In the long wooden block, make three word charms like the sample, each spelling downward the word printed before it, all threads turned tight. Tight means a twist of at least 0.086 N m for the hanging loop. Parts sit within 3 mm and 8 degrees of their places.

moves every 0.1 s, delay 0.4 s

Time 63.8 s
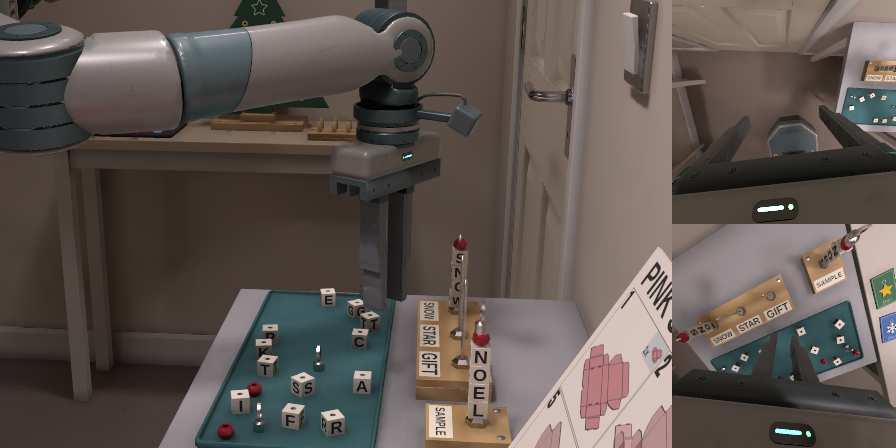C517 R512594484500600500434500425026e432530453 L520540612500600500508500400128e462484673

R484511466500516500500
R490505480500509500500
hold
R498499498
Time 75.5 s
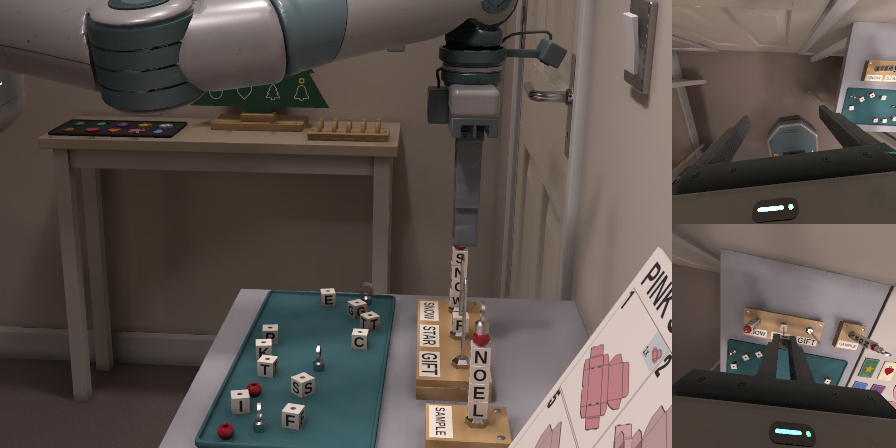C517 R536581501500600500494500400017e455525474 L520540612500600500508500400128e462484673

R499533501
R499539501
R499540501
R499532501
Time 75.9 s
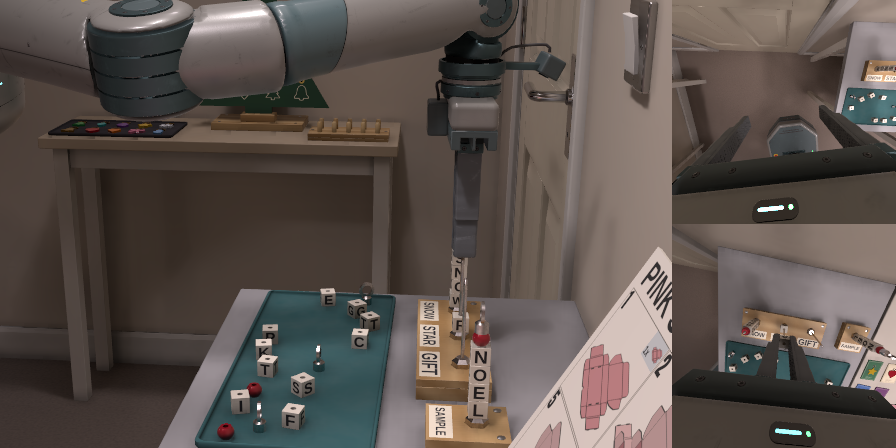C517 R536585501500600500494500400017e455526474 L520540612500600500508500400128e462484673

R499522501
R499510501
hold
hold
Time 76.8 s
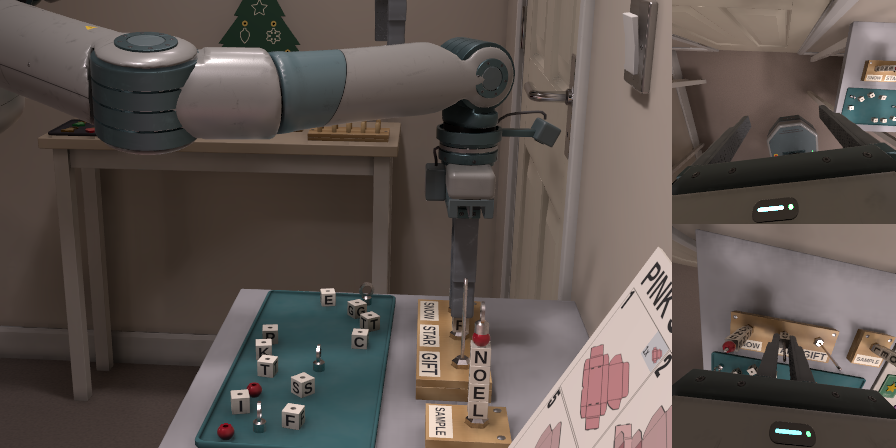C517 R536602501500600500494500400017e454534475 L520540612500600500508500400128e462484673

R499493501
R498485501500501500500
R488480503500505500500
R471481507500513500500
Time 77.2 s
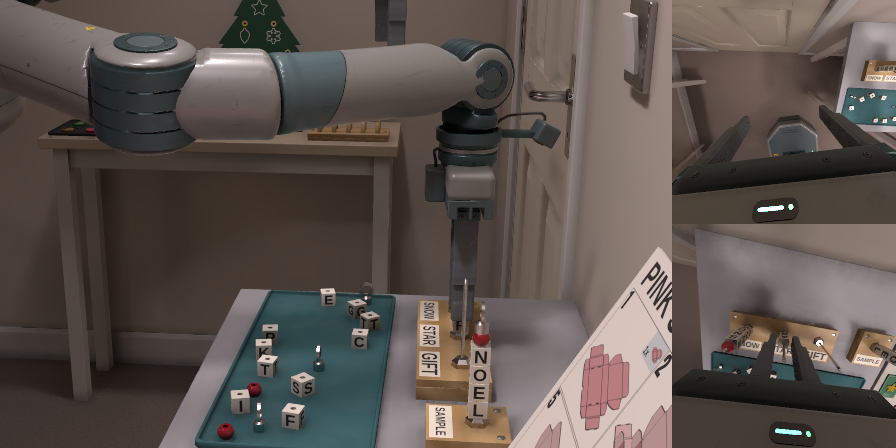C517 R536602501500600500494500400028e454535475 L521540612500600500508500400128e462484673

R460490512500523500500
R458500518500533500500
R463508524500539500500
R469512528500542500500e493507494
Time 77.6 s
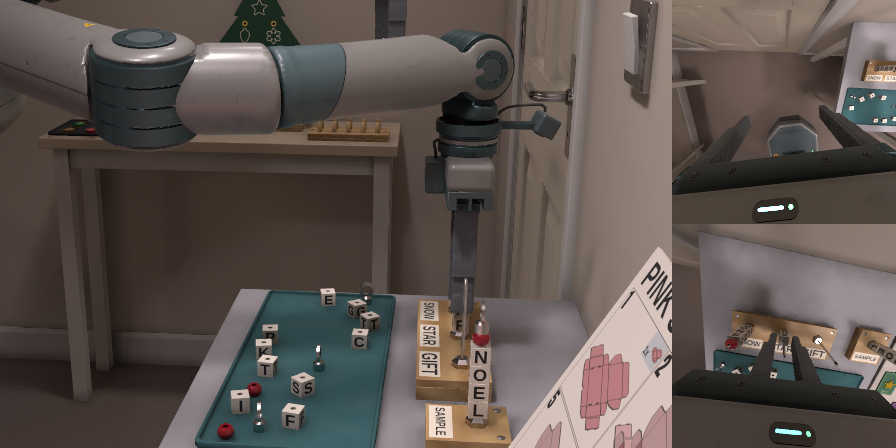C517 R535599501500600500493500400028e454533474 L521540612500600500508500400128e462484673

R471514529501542501500e495509497
R472514528501541501500
R475512524501537501500
R480509519500529500500
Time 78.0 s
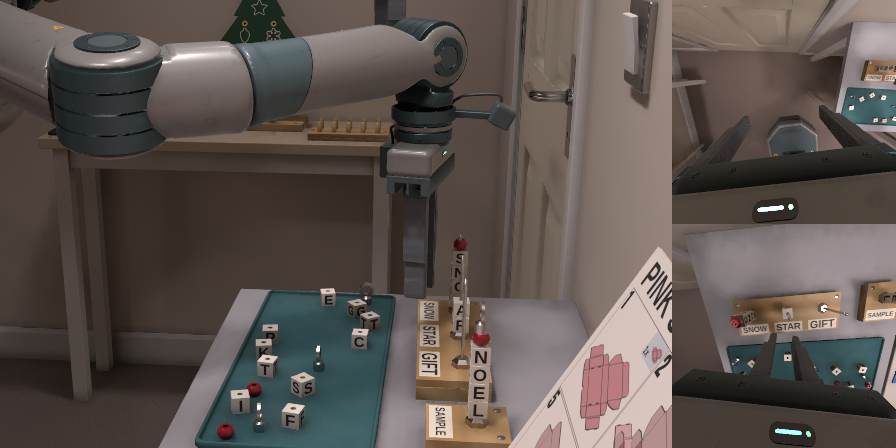C517 R523597506501600500462500407028e447534466 L520540612500600500508500400128e462484673

R487505513500519500500
R492502508500510500500
hold
R498499502
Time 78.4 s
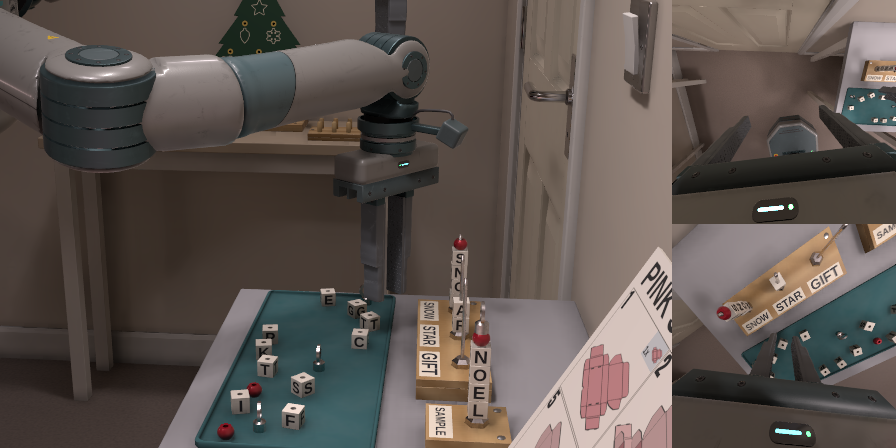C517 R514602515500600500425500434028e445537465 L520540612500600500508500400128e462484673

hold
hold
R499506501
R498513501500501500500
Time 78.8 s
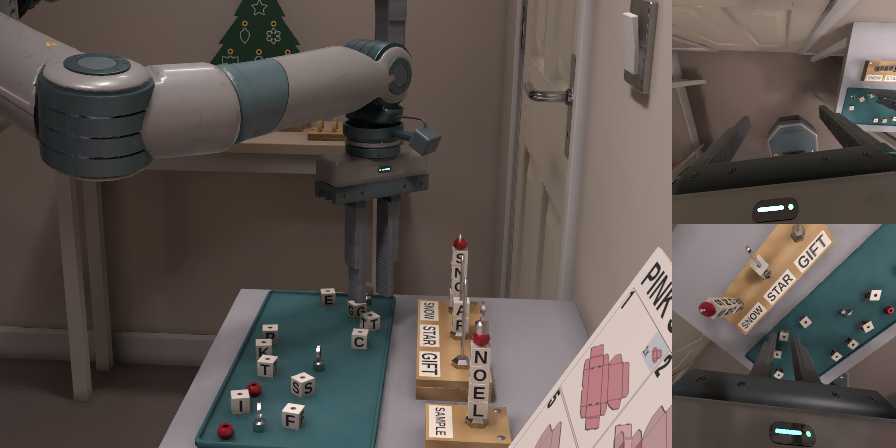C517 R511604518500600500415500448028e444538465 L521540612500600500508500400128e462484673

R498519501
R499519501
R499516500
R499512501
R499506501
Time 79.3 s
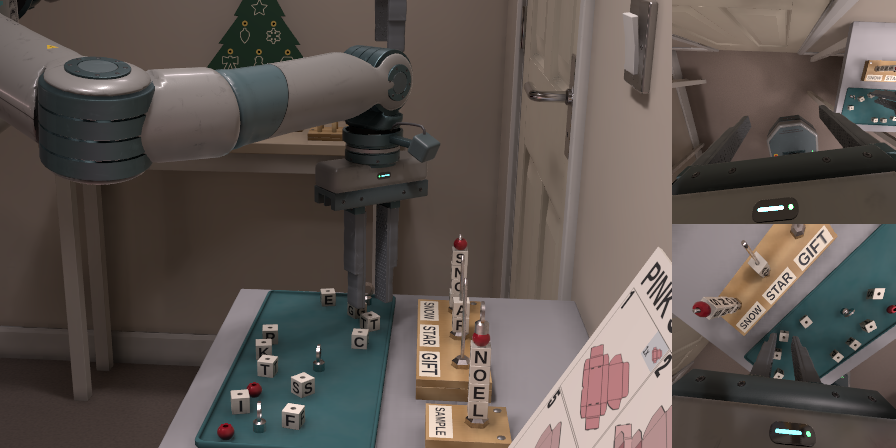C517 R511607519500600500414500448028e444539465 L520540612500600500508500400128e462484673

hold
hold
R499499500500500500472
hold
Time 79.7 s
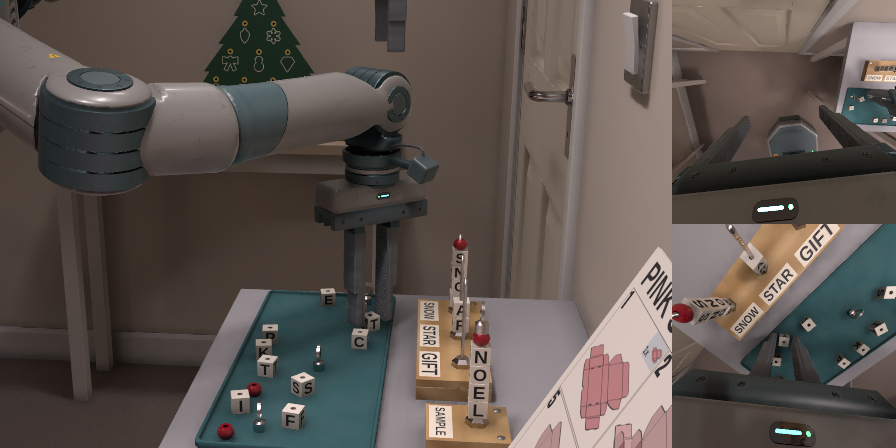C517 R511612519500600500414500449028e444542465 L521540612500600500508500400128e462484673

hold
hold
hold
hold
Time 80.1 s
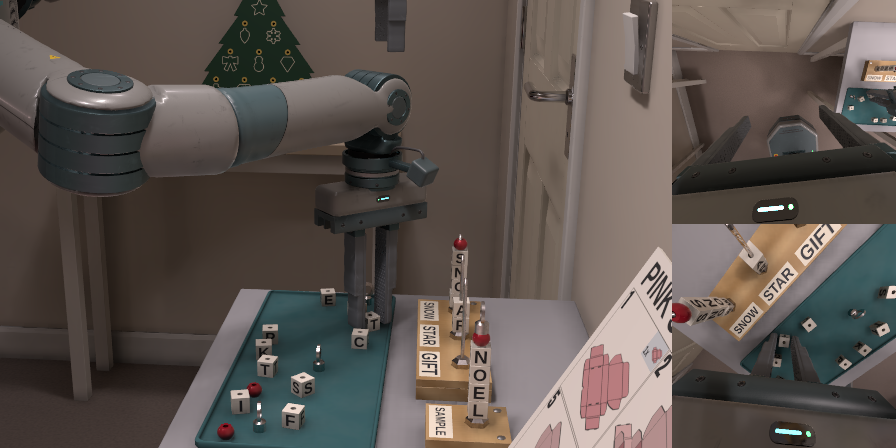C517 R511613519500600500414500449017e444542466 L520540612500600500508500400128e462484673

R500491500500498500500
R503481498500495500500
R511469493500486500500
R520461487500476500500
R527454482500468500500
R530451480500464500500
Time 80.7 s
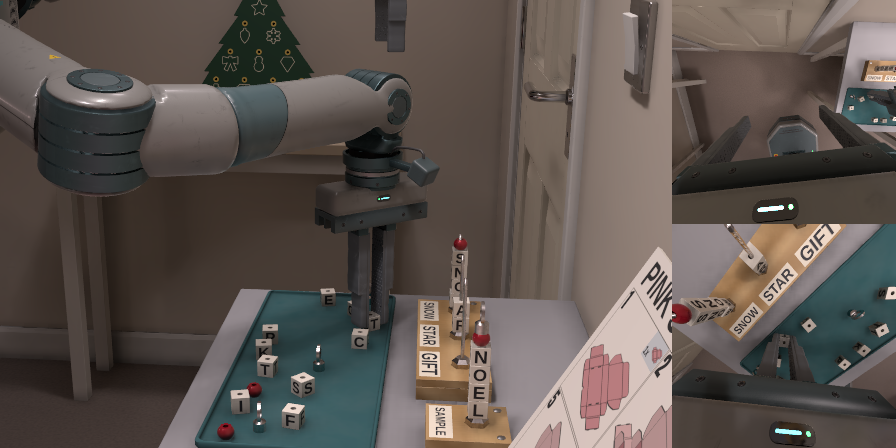C517 R511612518500600500415500448017e444542466 L521540612500600500508500400128e462484673

R532449479500462499500
R532450479500461499500
R533455477499461499500
R532462477499463499500
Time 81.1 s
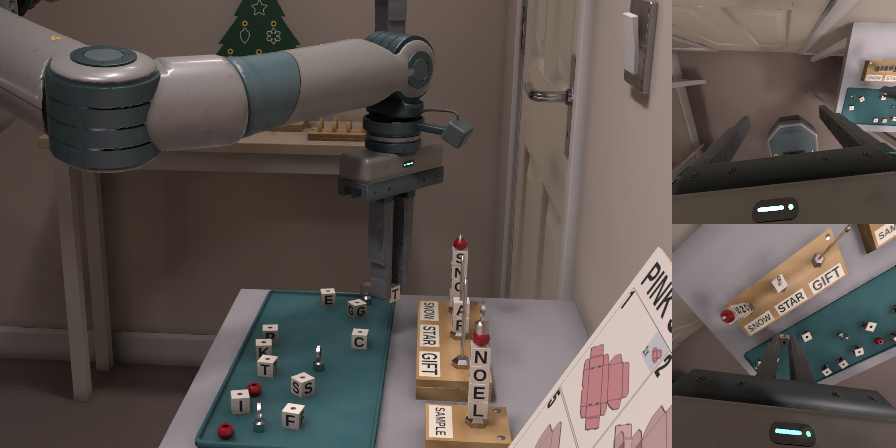C517 R517600514499600500431500427017e446537466 L520540612500600500508500400128e462484673

R528475481499469499500
R521487485499478499500
R513496492499487499500
hold
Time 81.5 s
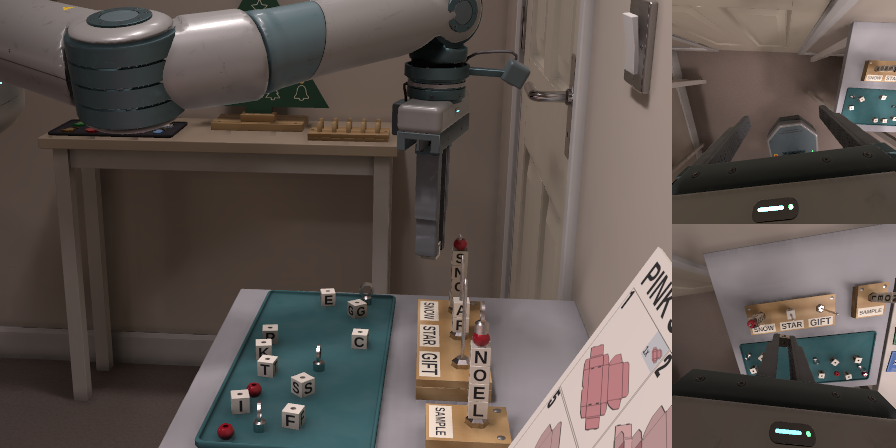C517 R528584506500600501469501405017e451528470 L520540612500600500508500400128e462484673

hold
hold
R498498501500500500500
hold
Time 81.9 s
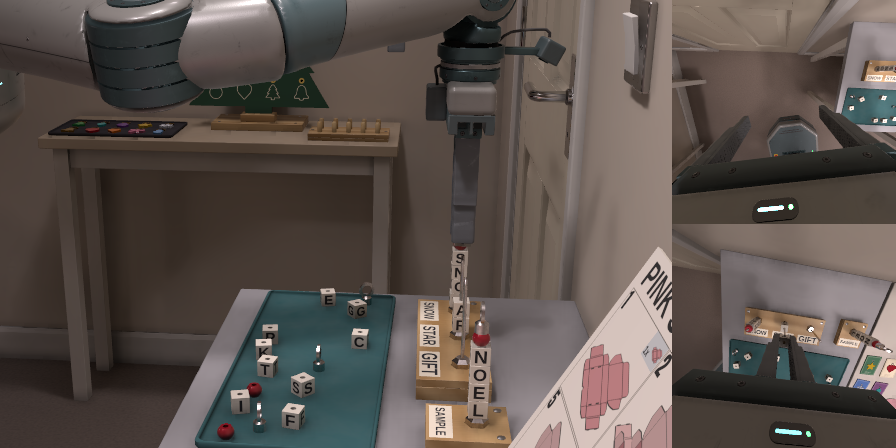C517 R536580501500600500493500400017e455524474 L521540612500600500508500400128e462484673

R498501501
R498505501
R498508501
R498510501
R498514501
R498521501
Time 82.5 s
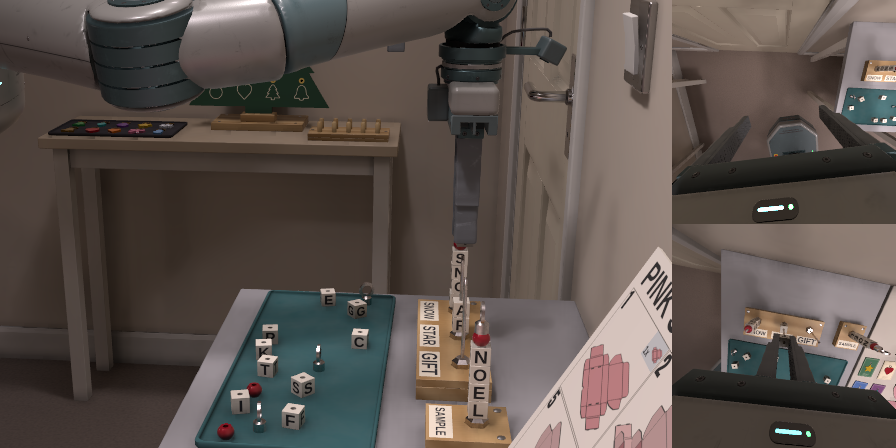C517 R536580501500600500494500400017e455524474 L520540612500600500508500400128e462484673

R498528501
R499531501
R499528501
R499521501
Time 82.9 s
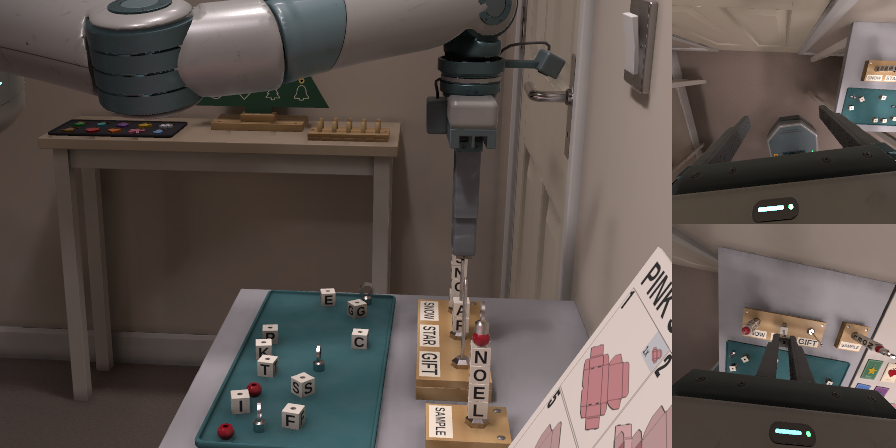C517 R536584501500600500494500400017e455526474 L520540612500600500508500400128e462484673

R499512501
hold
hold
hold
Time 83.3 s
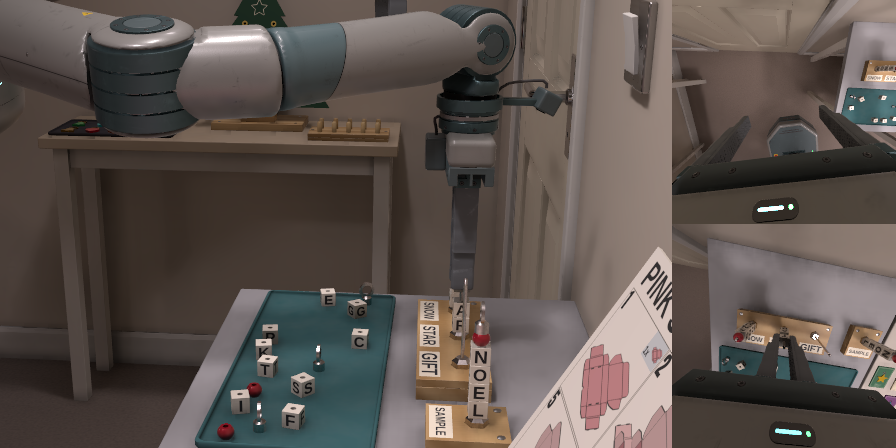C517 R536594501500600500494500400017e454530474 L521540612500600500508500400128e462484673

R499499500500500500511
hold
hold
R498499501
R497492501
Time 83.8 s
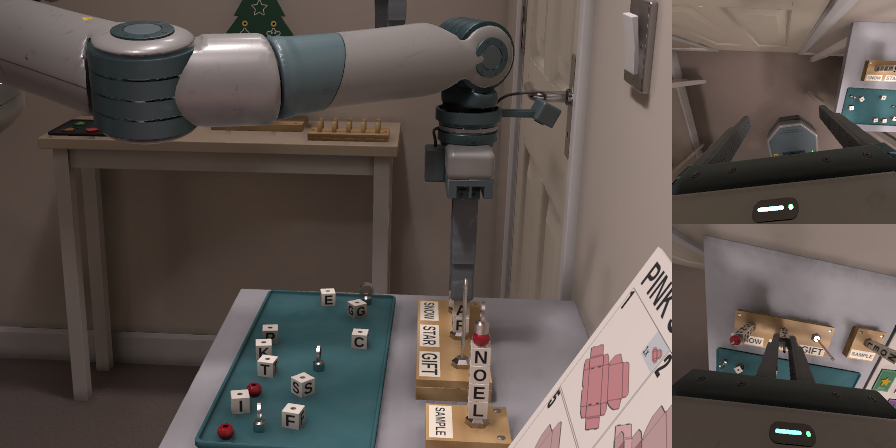C517 R536596501500600500494500400017e454532474 L520540612500600500508500400128e462484673

R494482501
R482477499500504500500
R462483494500511500500
R446496484500519500500
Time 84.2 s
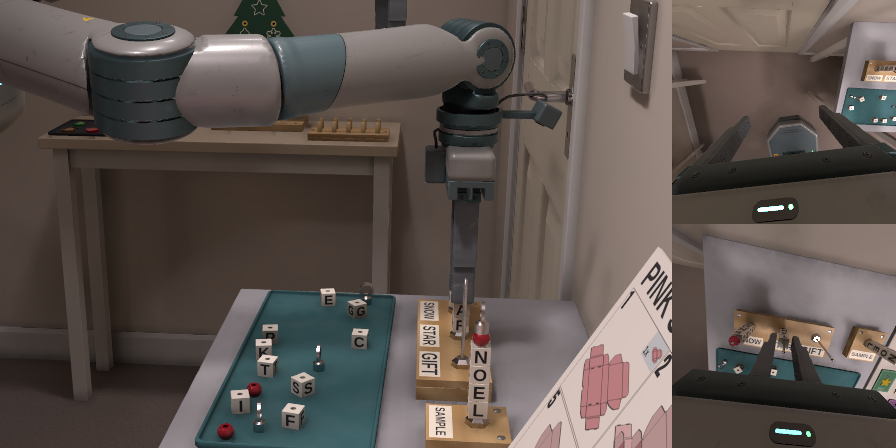C517 R536597501500600500494500400028e454532474 L521540612500600500508500400128e462484673

R440509473500526500500
R440517466501531501500
R442521462501534501500
R443522461501535501500
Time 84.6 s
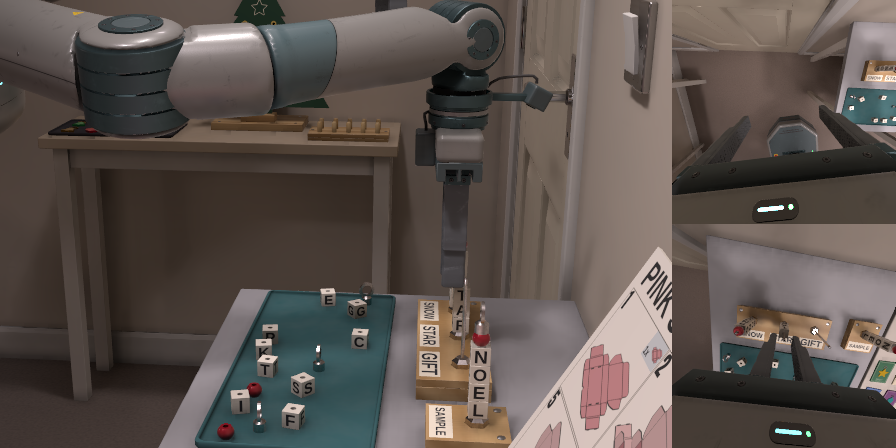C517 R531591501500600500490500401028e451530470 L521540612500600500508500400128e462484673

R444521460500535501500
R449518464500531501500
R459514472500525500500
R472509482500516500500
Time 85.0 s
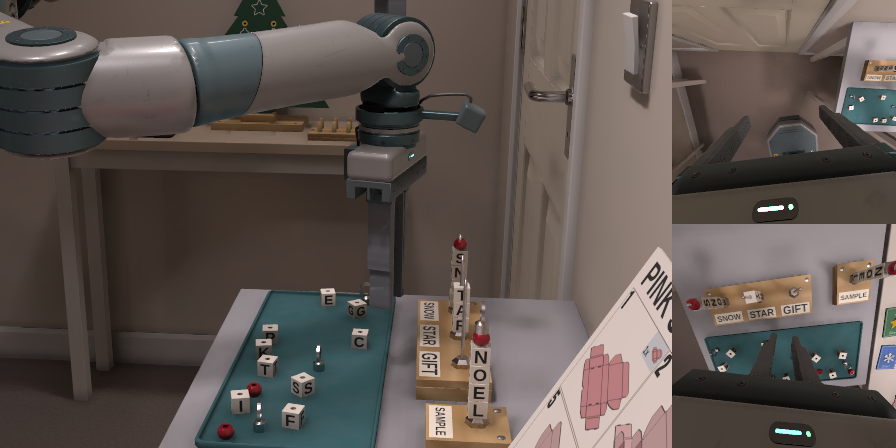C517 R512596491501600500459500409028e434532455 L520540612500600500508500400128e462484673

R485505491500509500500
R494501497
hold
hold
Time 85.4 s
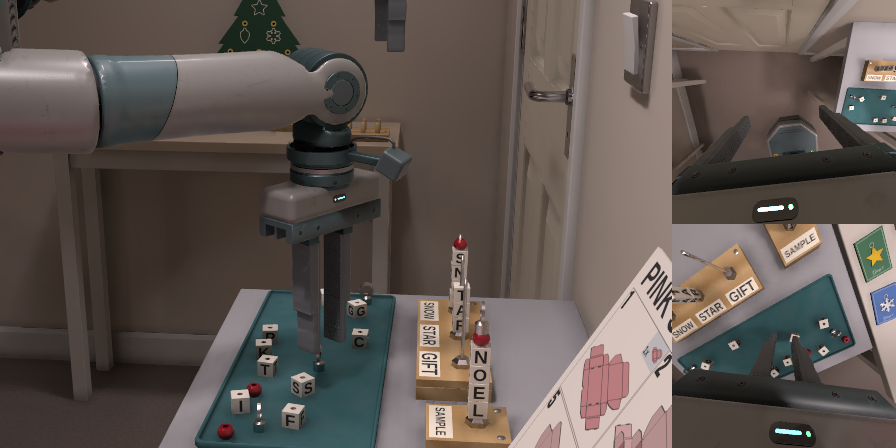C517 R495603479500600500429500429028e417531444 L520540612500600500508500400128e462484673

hold
R499506501
R498514501
R498520501
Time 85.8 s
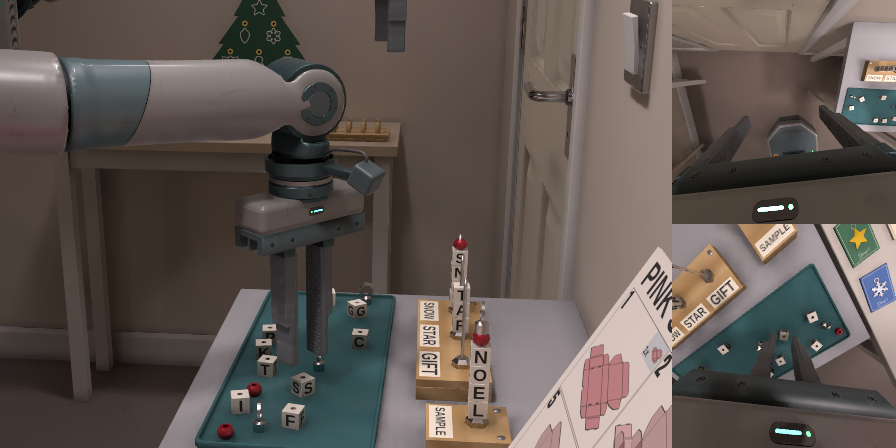C517 R492604476500600500424500435028e413530442 L521540612500600500508500400128e462484673

R498521500
R499517500500500500500
R499513500
hold
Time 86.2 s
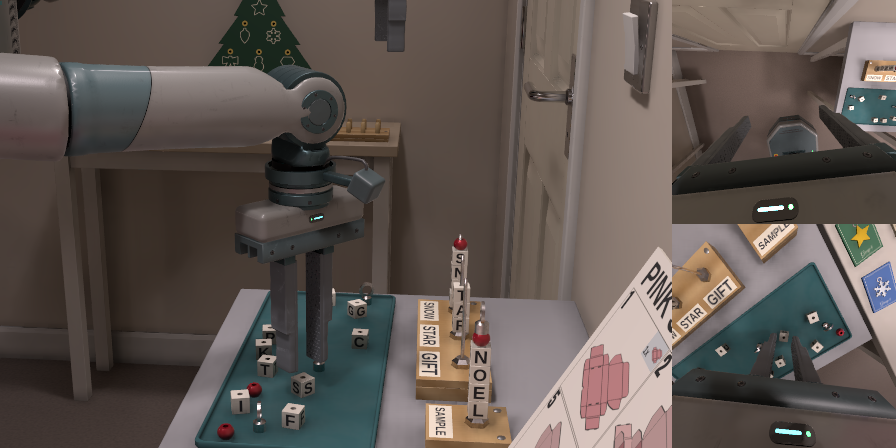C517 R491607476500600500424500435028e413531443 L520540612500600500508500400128e462484673

hold
hold
R499499501500500500472
hold
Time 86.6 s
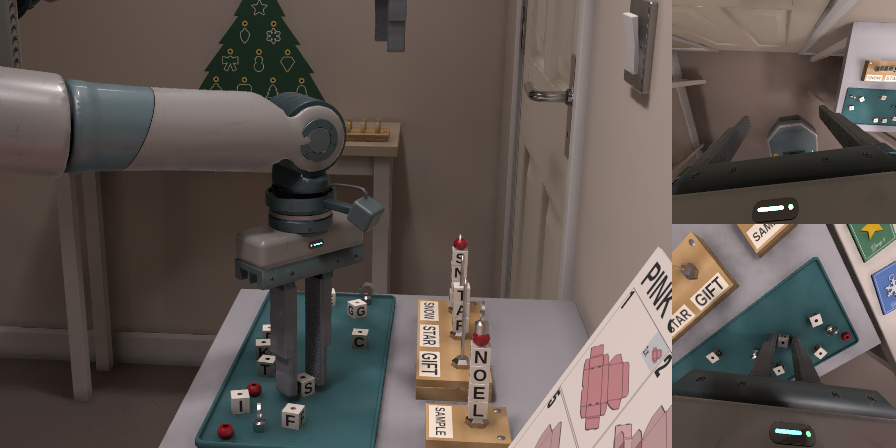C517 R491613476500600500424500435028e413533443 L520540612500600500508500400128e462484673

hold
hold
hold
hold
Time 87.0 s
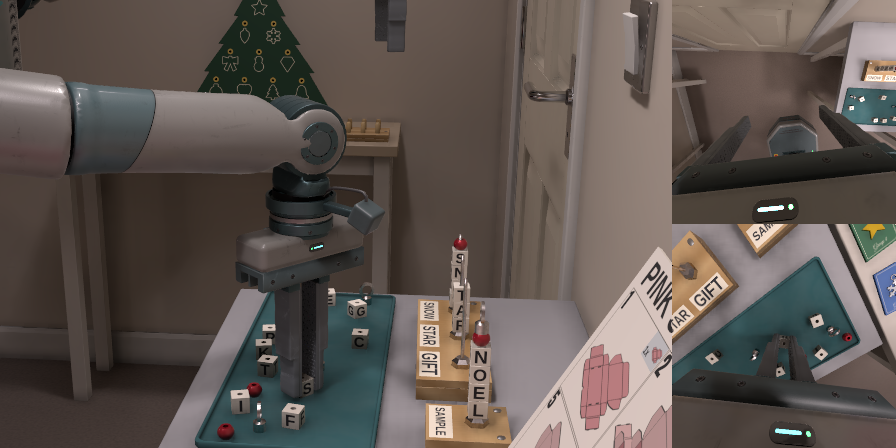C517 R491613476500600500424500435017e414533443 L520540612500600500508500400128e462484673

R505493505500497500500
R512487509500493500500
R523476515500487500500e525498512
R532467520500482500500
R539460523500478500500
R542457525499477499500
R542457526499476499500
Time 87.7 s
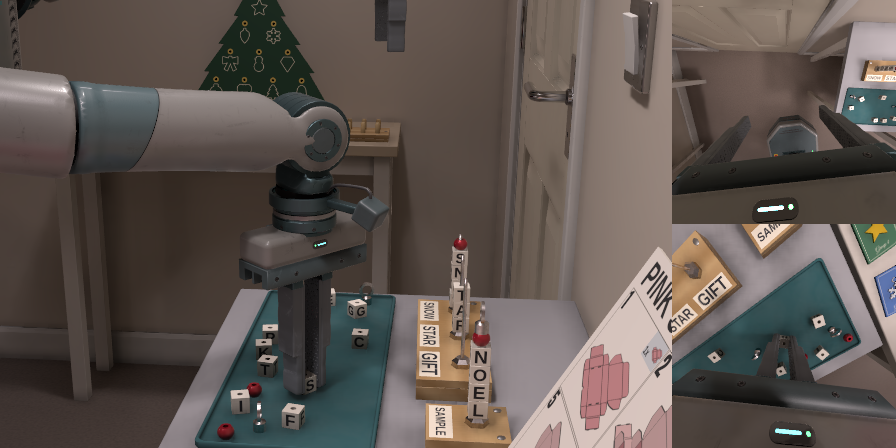C517 R493612477500600500426500433017e415533444 L520540612500600500508500400128e462484673

R542457526499476499500
R543458527500475500500
R544461527500475500500
R546467529500475500500
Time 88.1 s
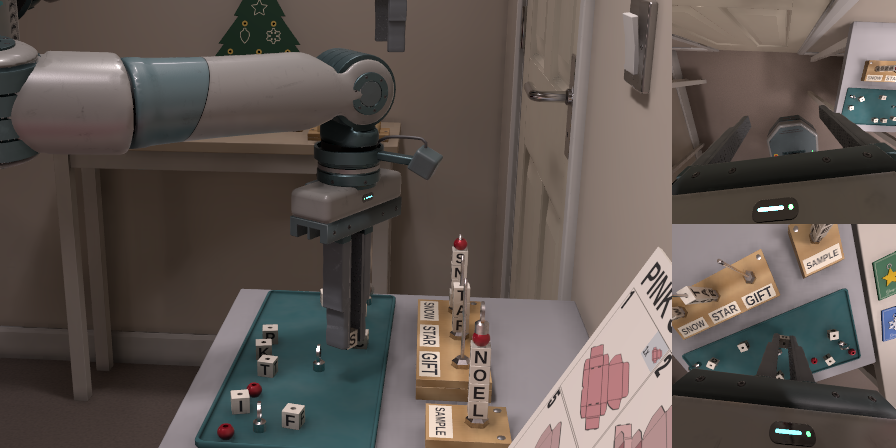C517 R505601483499600501442500418017e426532450 L521540612500600500508500400128e462484673

R546473528499477499500
R540482525499481499500
R531490519499485499500
R518495512
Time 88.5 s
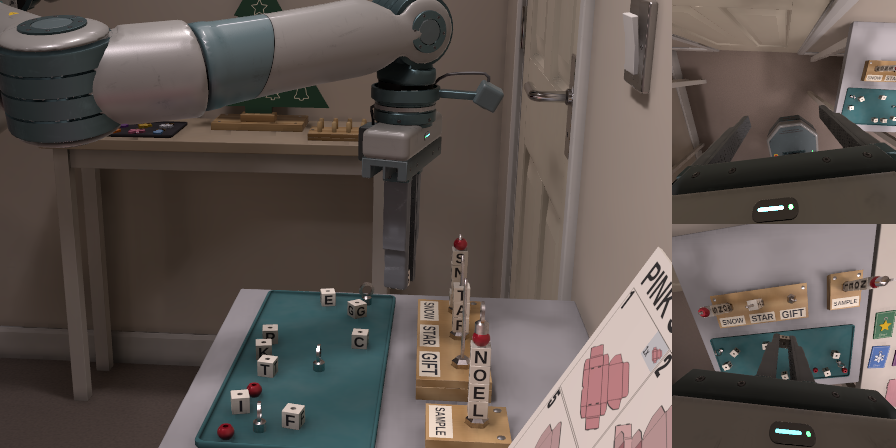C517 R519587492499600501467500406017e441529460 L520540612500600500508500400128e462484673

hold
R502498502500499499500
hold
hold
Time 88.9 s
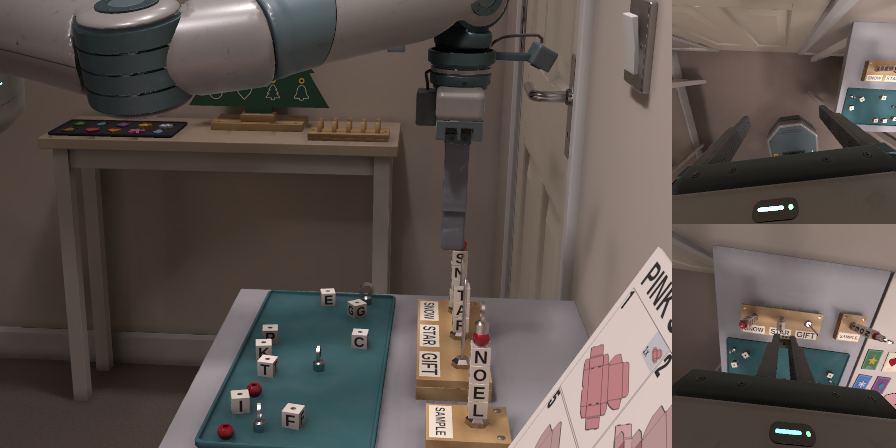C517 R533581500499600500490500400017e454525472 L521540612500600500508500400128e462484673

hold
R498503501
R498507501
R498511501
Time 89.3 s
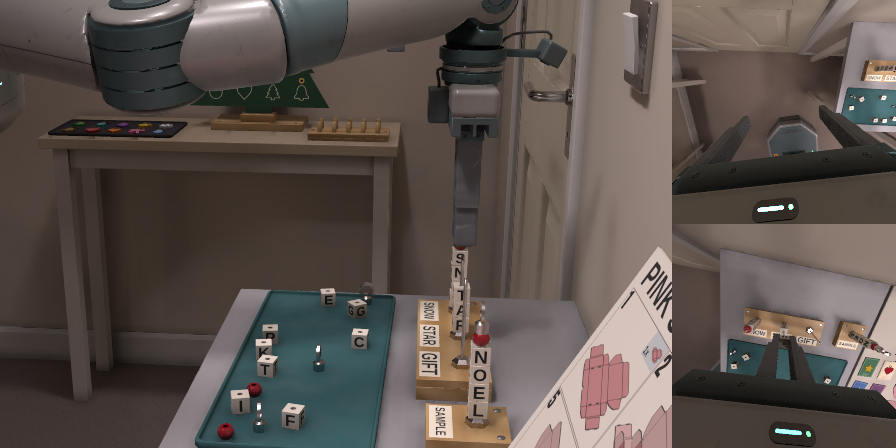C517 R536580501500600500494500400017e455525475 L520540612500600500508500400128e462484673

R499513501
R499519501
R499525501
R499524501
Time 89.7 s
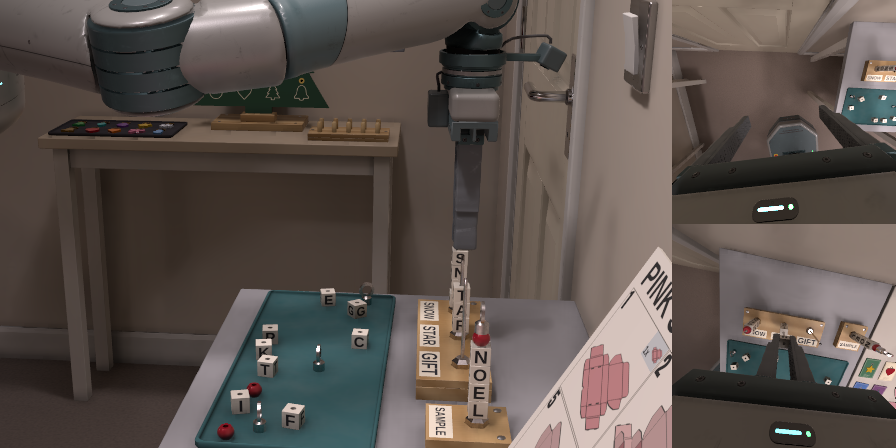C517 R536582501500600500494500400017e455525474 L520540612500600500508500400128e462484673

R499518501
R499509501
hold
R498500501
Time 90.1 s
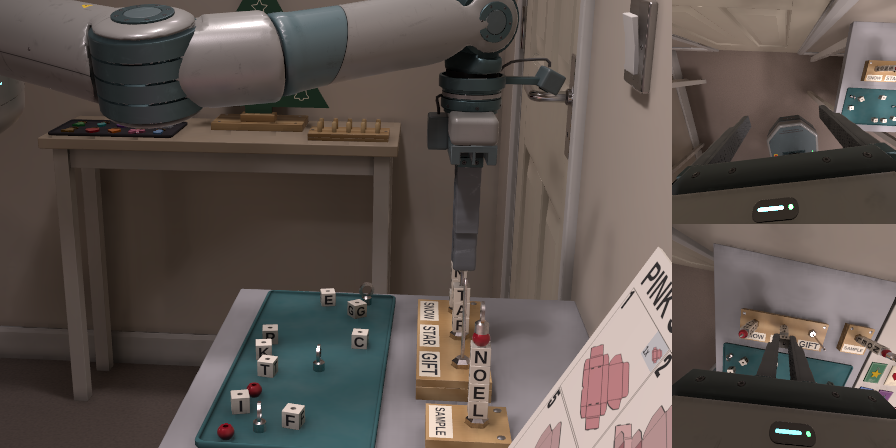C517 R536589501500600500494500400017e455528475 L520540612500600500508500400128e462484673

hold
hold
hold
R499500500500500500511
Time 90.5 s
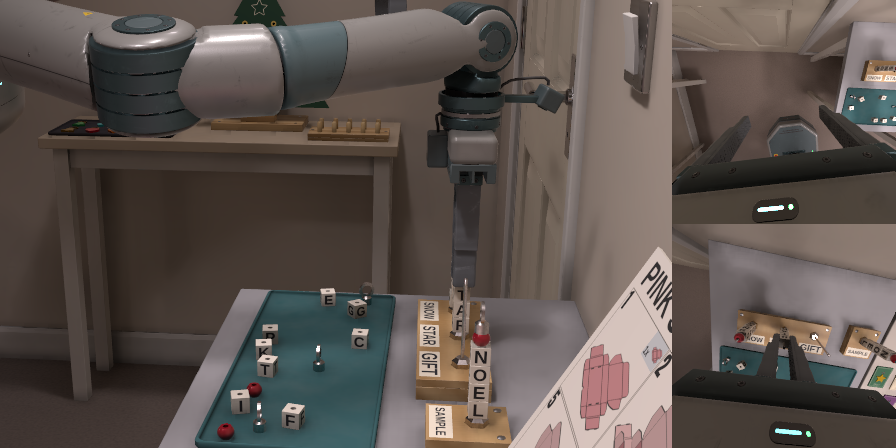C517 R536592501500600500494500400017e455530475 L520540612500600500508500400128e462484673

hold
hold
R498498501
R498492501
R497484501
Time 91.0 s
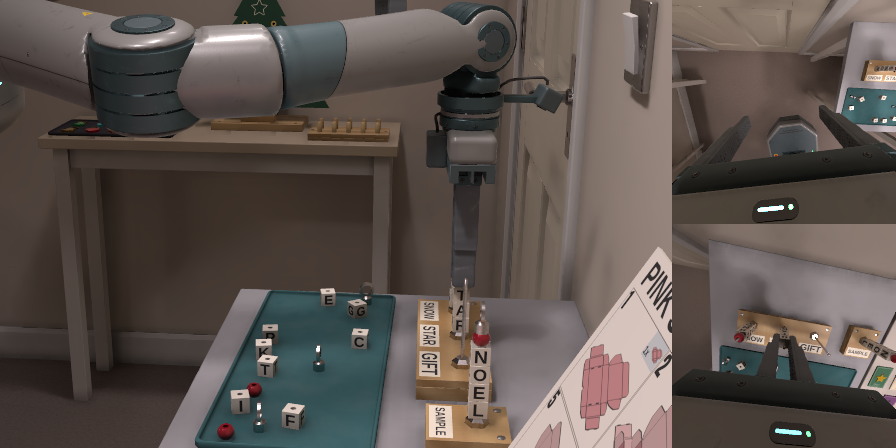C517 R536593501500600500494500400027e455530474 L520540612500600500508500400128e462484673

R487479500500503500500
R469481499500509500500
R453490493500517500500
R444502484500526500500
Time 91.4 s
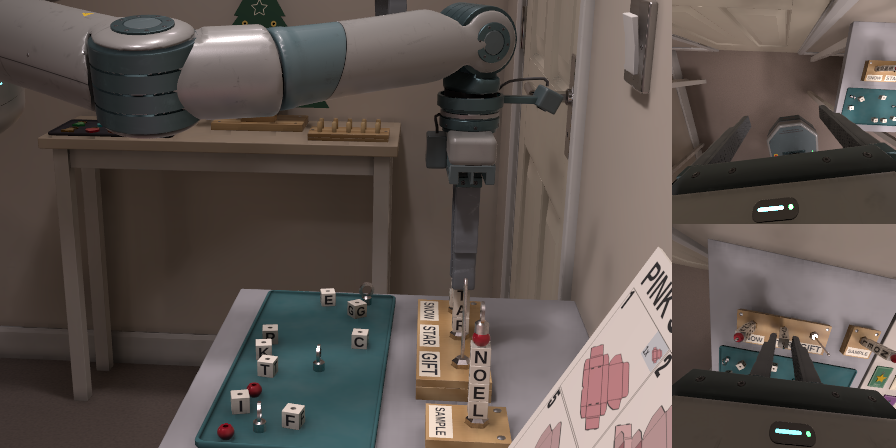C517 R536592501500600500494500400028e454530474 L520540612500600500508500400128e462484673

R443512477501533500500
R443518473501537501500
R444519471501538501500
R445519471501539501500
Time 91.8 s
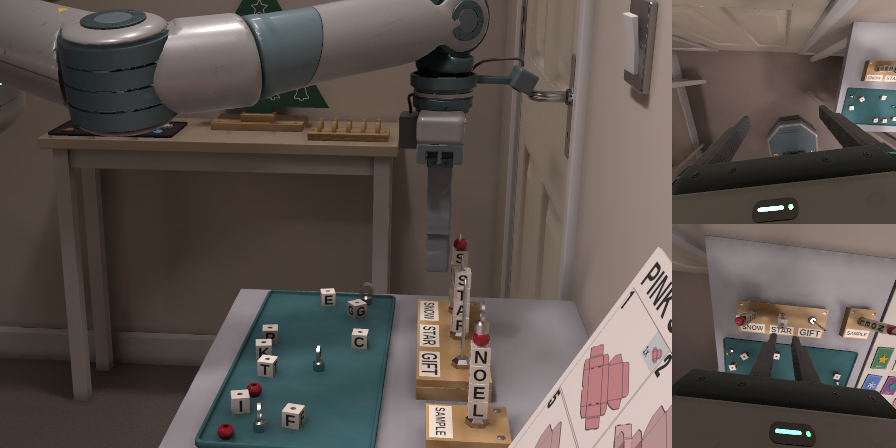C517 R526587500501600499483500402028e449529468 L521540612500600500508500400128e462484673

R445519471500539501500
R445519471500539501500
R446519471500538501500
R448518472500536500500
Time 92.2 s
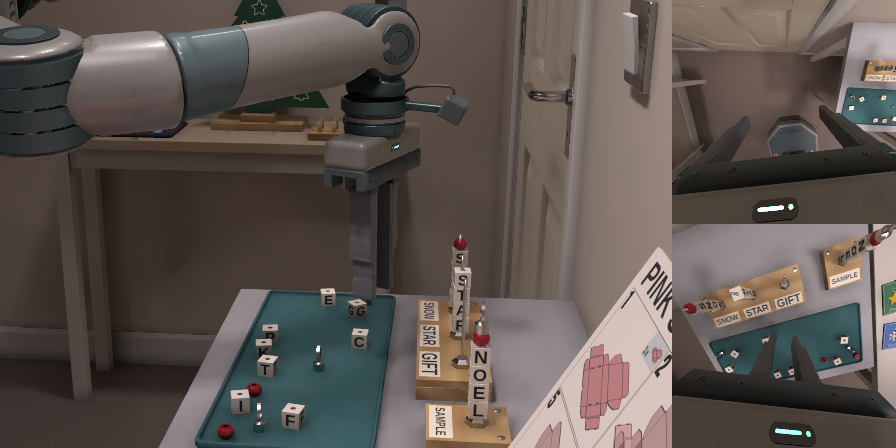C517 R508593491501600500445500417028e434531454 L520540612500600500508500400128e462484673

R455515476500532500500
R465511481500525500500
R477507488501516500500
hold
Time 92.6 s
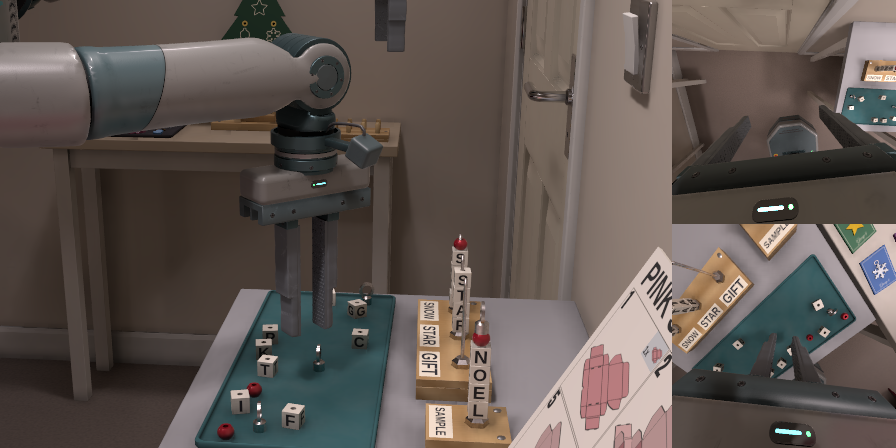C517 R491600481500600500414500448028e416530444 L520540612500600500508500400128e462484673

R495500498500503500500
R498499501
hold
hold
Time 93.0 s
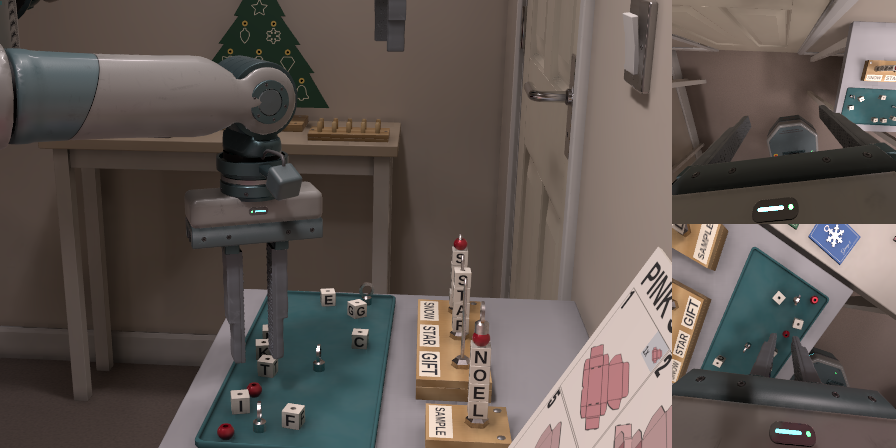C517 R480604475501600500404501473028e403527439 L520540612500600500508500400128e462484673

R498507501500500500497
R498514501500500500497
R498521500
R499521501
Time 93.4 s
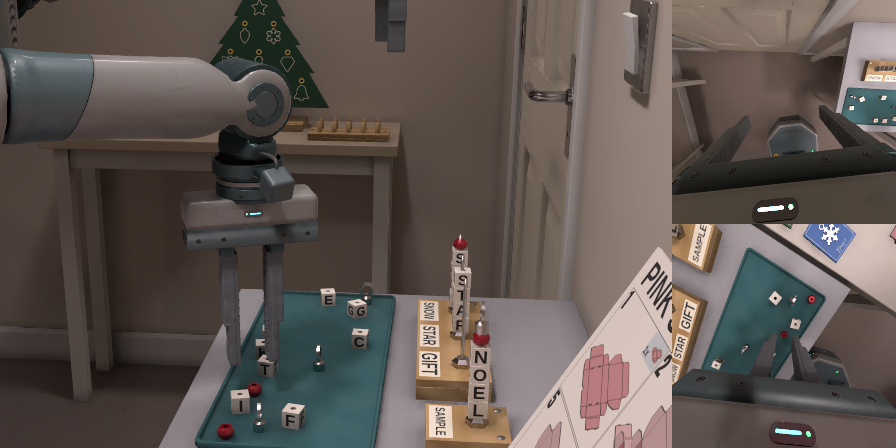C517 R479604475500600500403500475028e402527438 L521540612500600500508500400128e462484673

R499517501
R499513501500500500500
hold
hold
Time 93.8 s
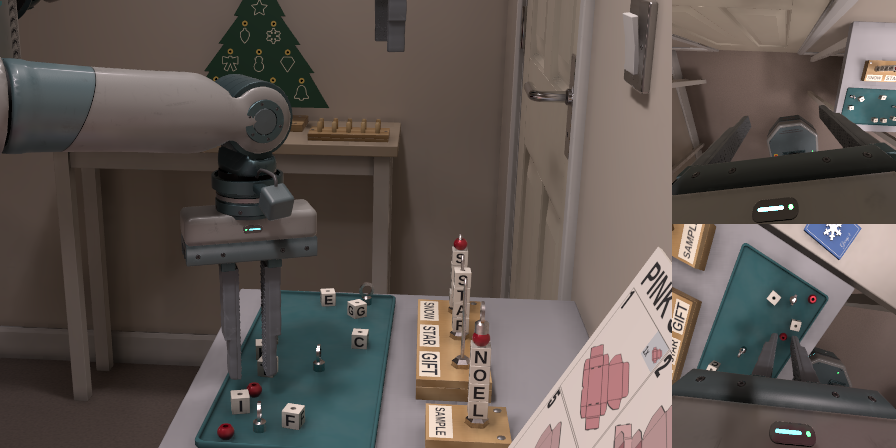C517 R479609475500600500403500475025e402528438 L520540612500600500508500400128e462484673

hold
R499499501500500500475
hold
hold
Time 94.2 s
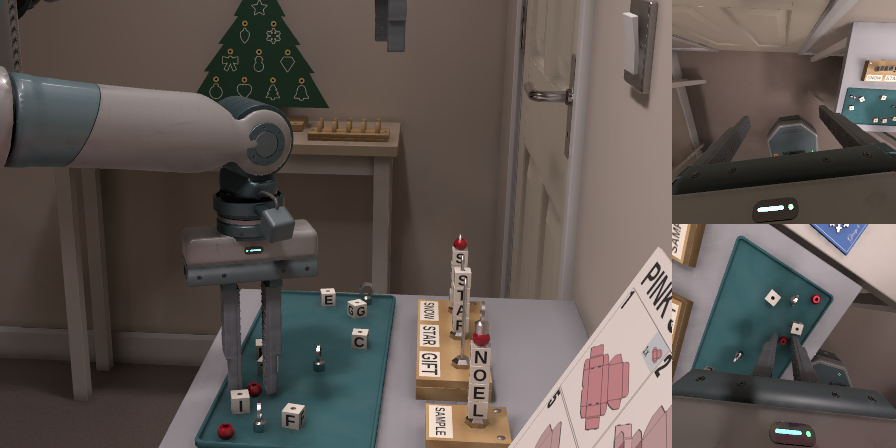C517 R479613475500600500403500475025e403530439 L520540612500600500508500400128e462484673

hold
hold
hold
R502491502500499500500
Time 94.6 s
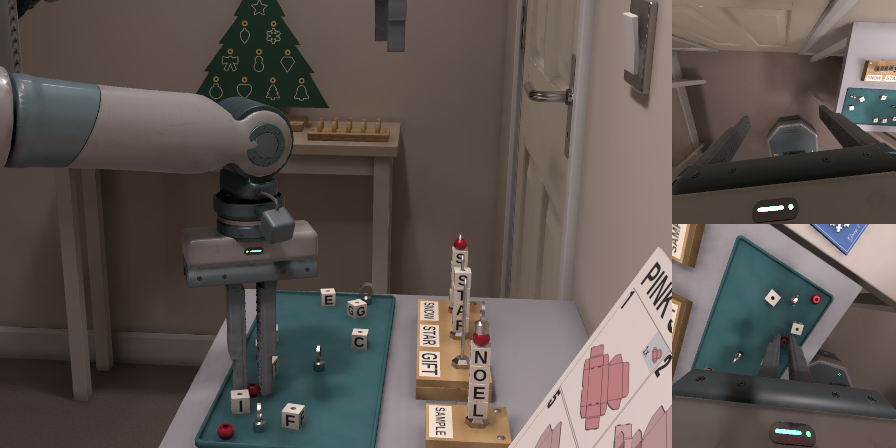C517 R479613475500600500403500475014e403530439 L520540612500600500508500400128e462484673

R508483504500496500500
R521474510500490500500e523498508
R534470517500484500500e534502513
R544467523499480500500
R549466525499478500500
R550466525499477499500
R550466525500477499500
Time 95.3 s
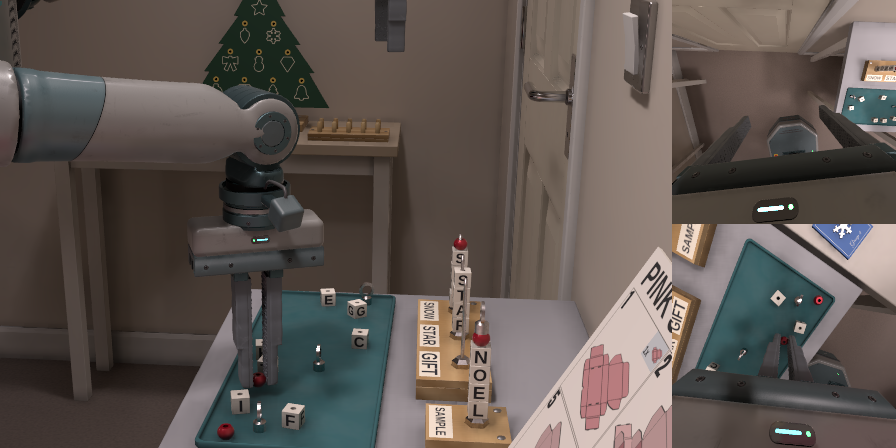C517 R481610476500600500404500471014e405529439 L520540612500600500508500400128e462484673

R549466525500477499500
R549466525500477500500
R550467525499477499500
R551469526499477499500
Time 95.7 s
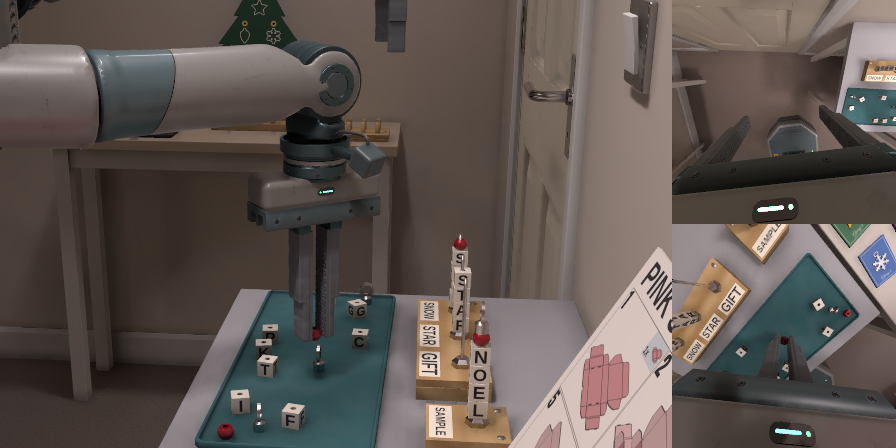C517 R497599483499600500414499449014e420531446 L521540612500600500508500400128e462484673

R552474526499477499500
R551479526500478499500
R544486522500481499500
R533492517500486499500
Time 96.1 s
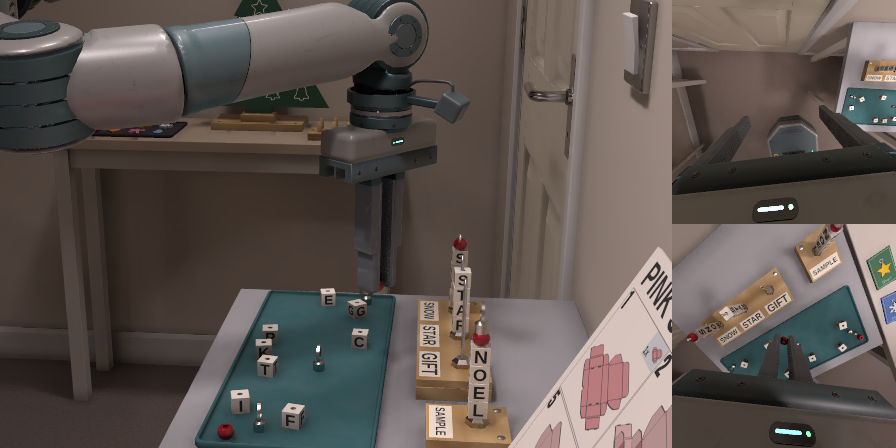C517 R513589491499600501430500428014e436530456 L520540612500600500508500400128e462484673

R519496510499492499500
hold
hold
R499499501
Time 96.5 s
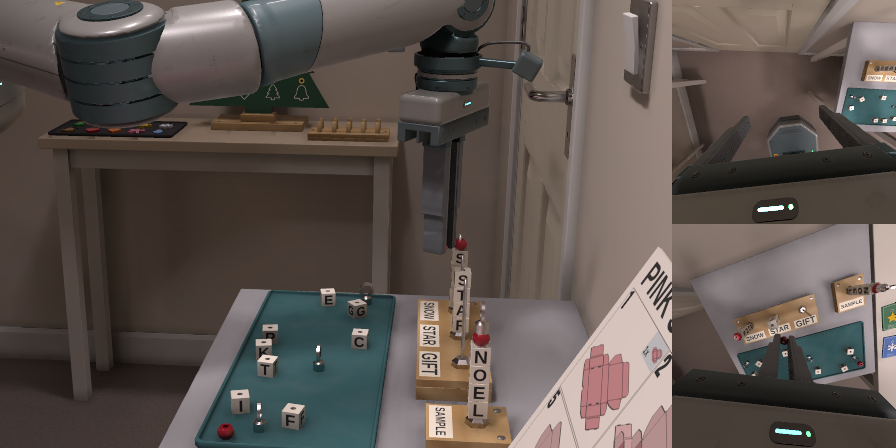C517 R530581499499600501450500413014e451526470 L521540612500600500508500400128e462484673

hold
hold
R499503501
R499506501
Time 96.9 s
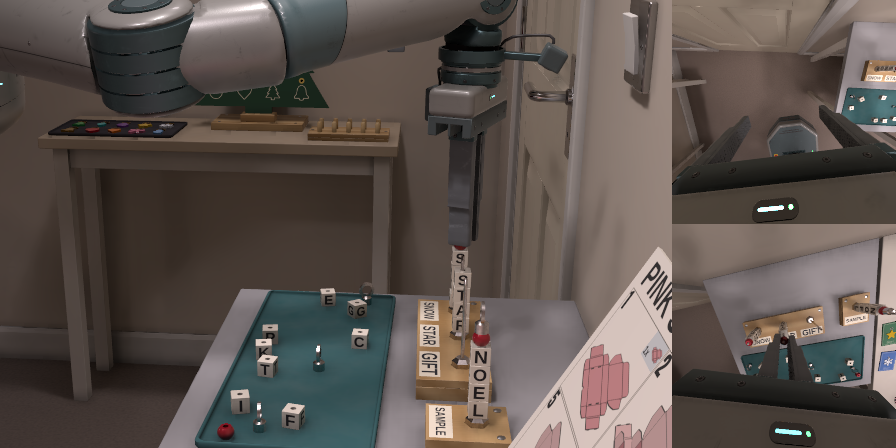C517 R535581501500600500457500410014e455525474 L520540612500600500508500400128e462484673

R499510501
R499511501
R499511501
R499510501
R499509501
